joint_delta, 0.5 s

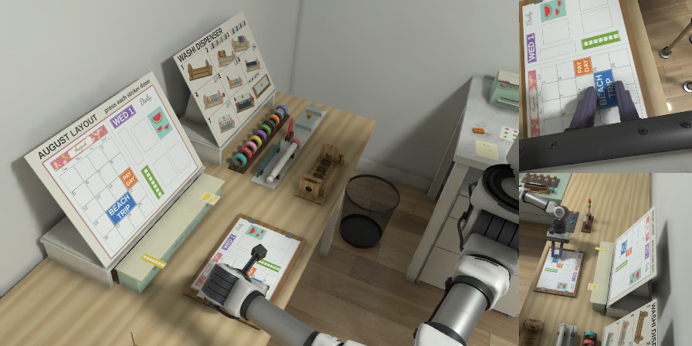R joints -66 83 99 98 61 74 82, 694 14 32, -19 -58 -79, -95 30 0, 28. Torso joints 613. Camera 645 632 908, 6 -76 -65, -99 -14 7

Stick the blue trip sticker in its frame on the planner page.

R499501499501499501500515
